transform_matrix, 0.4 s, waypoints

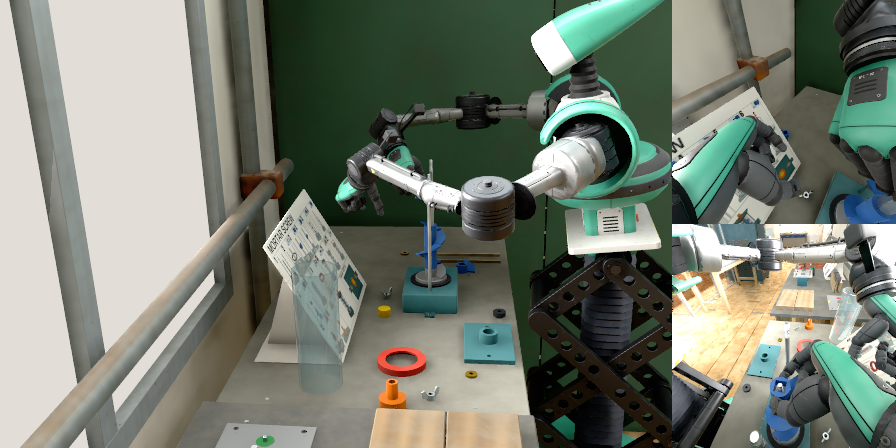R 390 40 271, -61 2 -79, 3 100 0, 14, tips 15 26 124, 15 66 125, 7 44 65, -10 42 58, -22 41 52. L 521 99 251, -27 -46 -84, -85 53 -2, 26, tips 15 -18 125, 15 -75 126, 6 -43 74, -10 -40 66, -21 -39 60. Base. Camera 146 1784 795, 25 -91 -32, -97 -25 -5
right matrix: -0.788 0.026 -0.615 0.390 0.021 1.000 0.015 0.040 0.615 -0.001 -0.788 0.271; gripper: 0.014; thumb: 0.015 0.026 0.124; index: 0.015 0.066 0.125; middle: 0.007 0.044 0.065; ring: -0.010 0.042 0.058; little: -0.022 0.041 0.052
left matrix: -0.456 -0.848 -0.271 0.521 -0.711 0.530 -0.463 0.099 0.536 -0.018 -0.844 0.251; gripper: 0.026; thumb: 0.015 -0.018 0.125; index: 0.015 -0.075 0.126; middle: 0.006 -0.043 0.074; ring: -0.010 -0.040 0.066; little: -0.021 -0.039 0.060
base: 0.000 0.000 0.000

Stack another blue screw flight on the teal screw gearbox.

right matrix: -0.787 0.022 -0.616 0.389 0.014 1.000 0.018 0.040 0.616 0.005 -0.787 0.253; gripper: 0.000; thumb: 0.016 0.032 0.123; index: 0.016 0.059 0.123; ring: -0.011 0.042 0.057; little: -0.021 0.040 0.053
left matrix: -0.458 -0.846 -0.273 0.520 -0.711 0.533 -0.459 0.099 0.534 -0.017 -0.845 0.250; index: 0.015 -0.076 0.126; middle: 0.006 -0.043 0.075; little: -0.021 -0.039 0.059
